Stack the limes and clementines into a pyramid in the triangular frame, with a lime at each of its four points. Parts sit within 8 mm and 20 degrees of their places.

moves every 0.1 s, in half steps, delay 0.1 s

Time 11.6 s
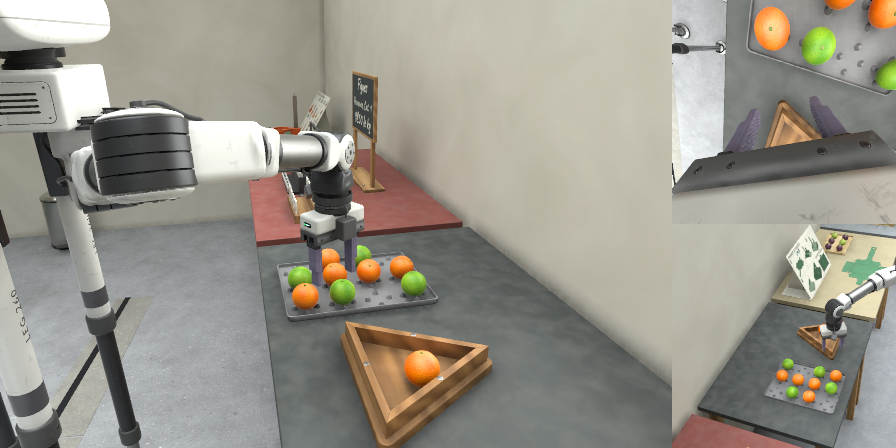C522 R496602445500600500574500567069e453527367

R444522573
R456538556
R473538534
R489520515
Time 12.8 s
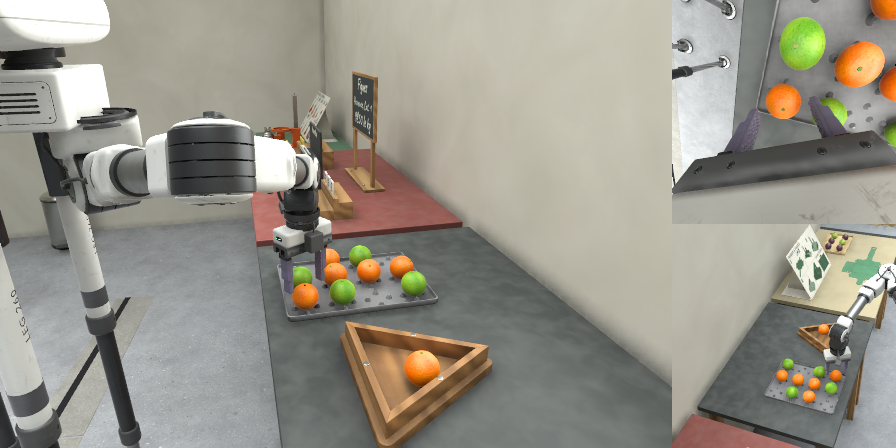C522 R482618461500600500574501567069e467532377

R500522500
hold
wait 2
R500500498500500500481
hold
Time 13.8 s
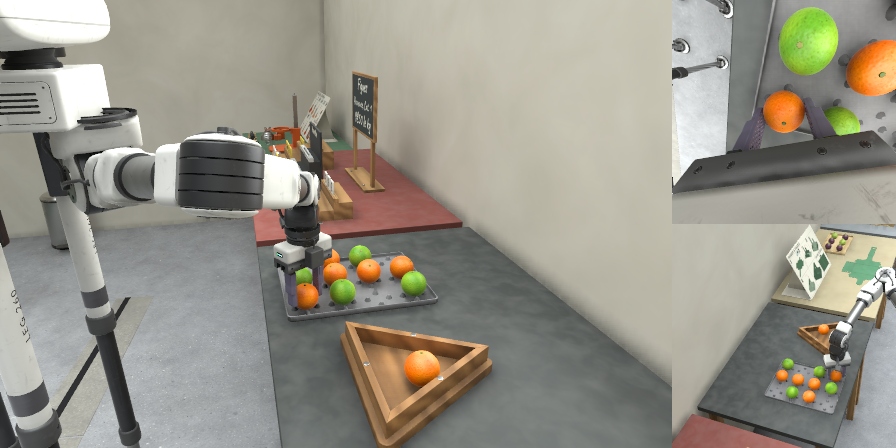C522 R482625461500600500574500567053e468536377

R500482500
R500452500
R504426496500508500500
R511412487500520500500
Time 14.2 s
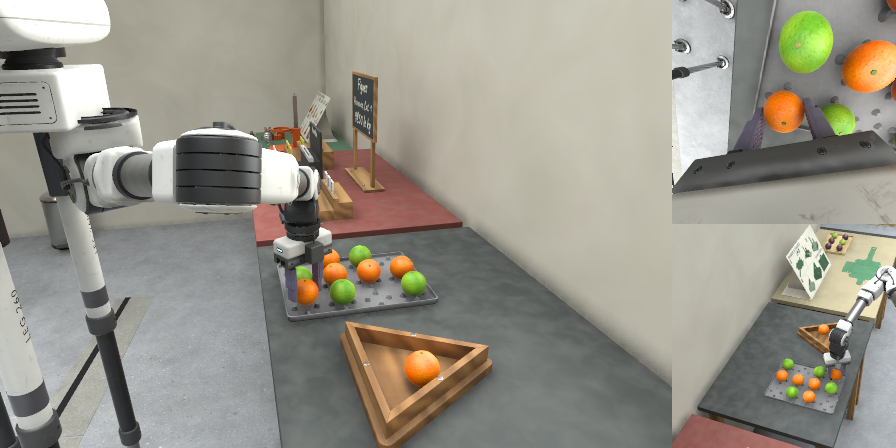C522 R482618461500600500575500567052e466531376

R526418474500530500500
R543436456500536500500
R556460443500538500500
R561478437500538500500
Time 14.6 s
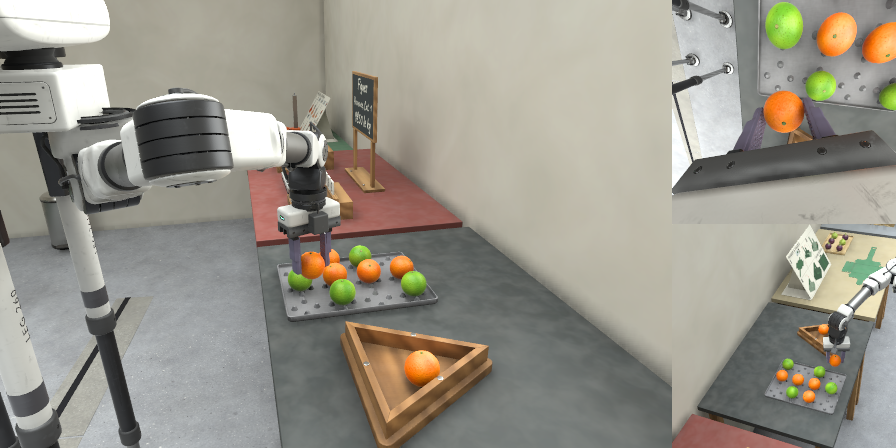C522 R487604456500600500586500551052e459524373

R565488435500538500500
R565494433500538500500
R565496433500538500500
R565496433500538500500
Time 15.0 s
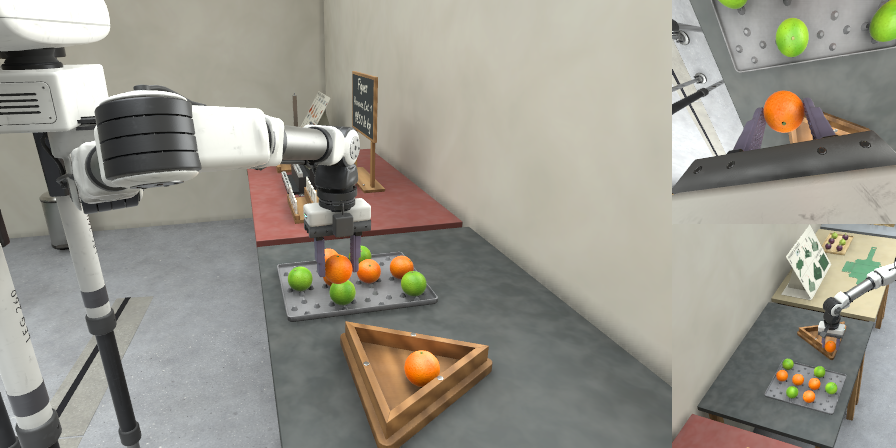C522 R501600443500600500597500525052e453524368

R567494434498538498500
R565494435498538498500
R565496435500538500500
R565502433500538500500
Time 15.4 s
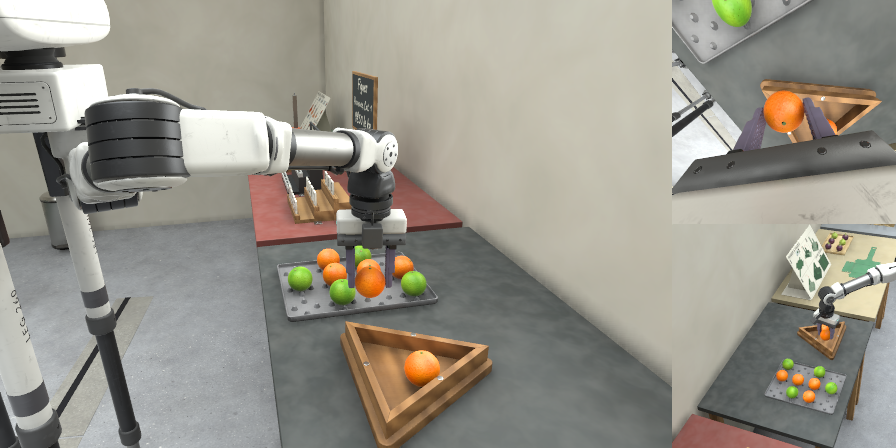C522 R515599429500600500600500498052e451524367

R559514439498534498500
R550530450498528498500
R535530465500520500500
R517516483
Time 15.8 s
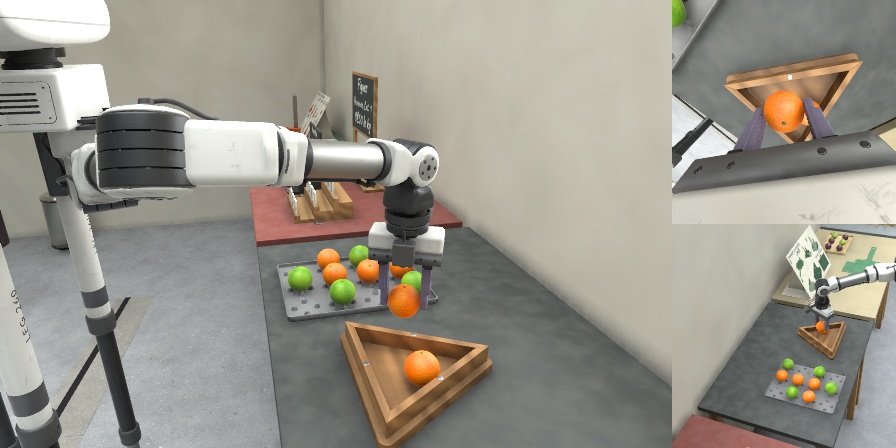C522 R529603415500600500596500471052e454529367

hold
hold
hold
hold
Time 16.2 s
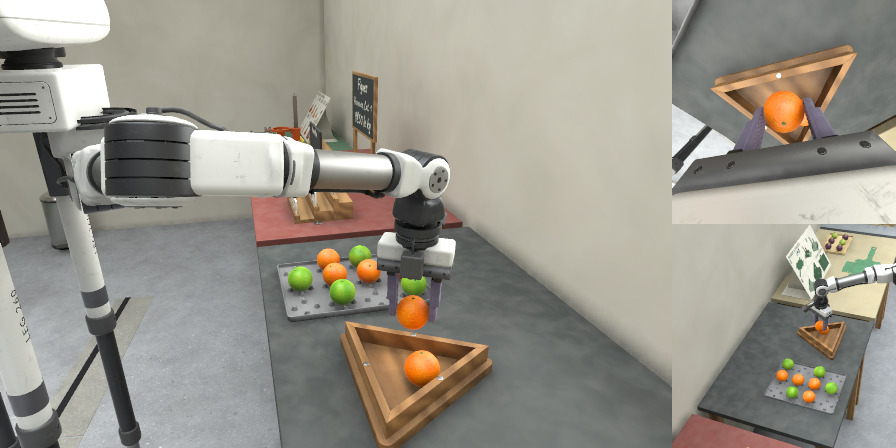C522 R530604414500600500595500469052e454529367

R498526500
R496554500
R498566500
R500560500
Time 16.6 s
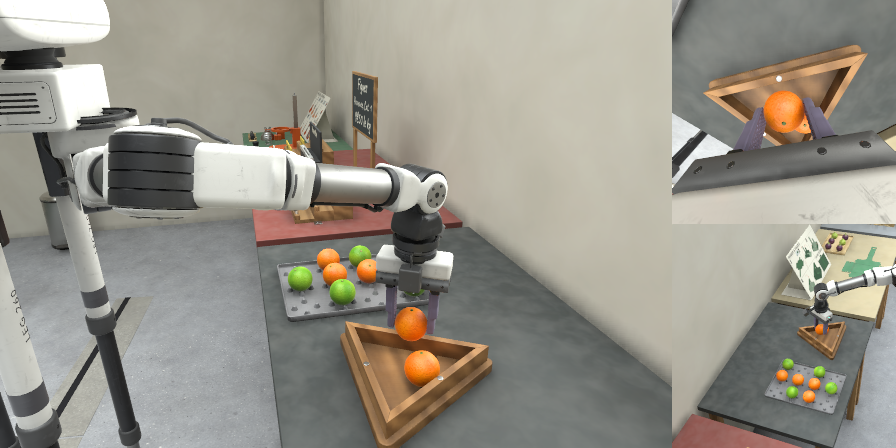C522 R529613414500600500595500469052e455533366

R500546500
R500532500
hold
R498504500
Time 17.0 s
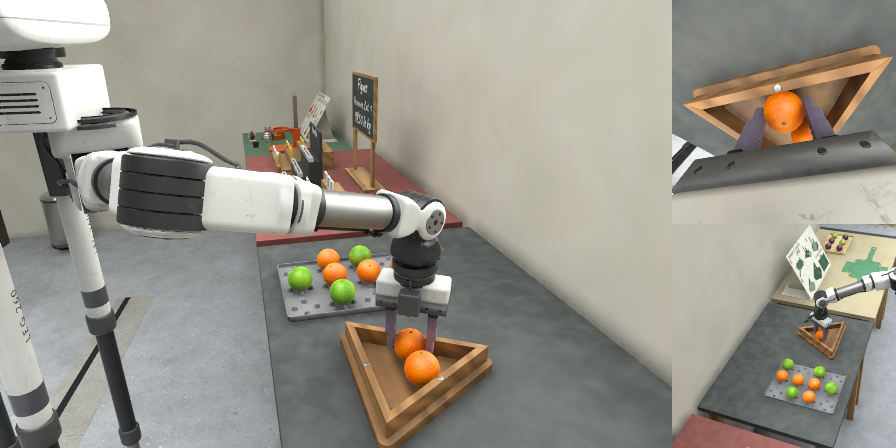C522 R529621414500600500595500469052e456537366

hold
hold
R500500500500500500517
hold
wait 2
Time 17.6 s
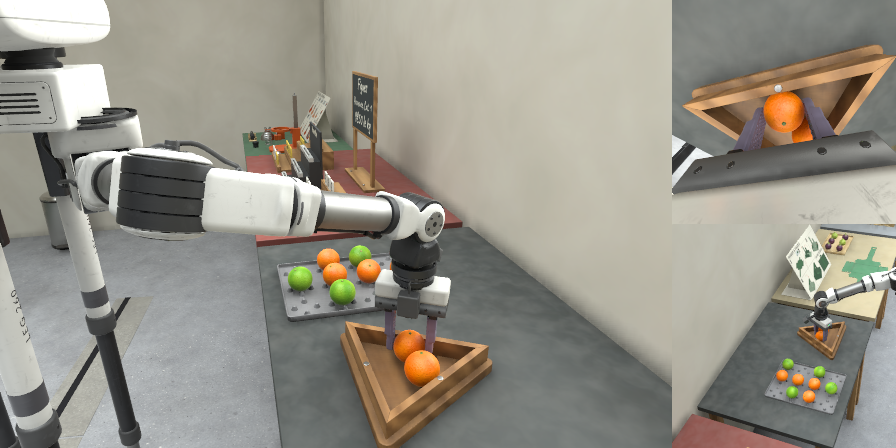C522 R529621414500600500595500469052e456537366

hold
hold
R500494500
R500462502
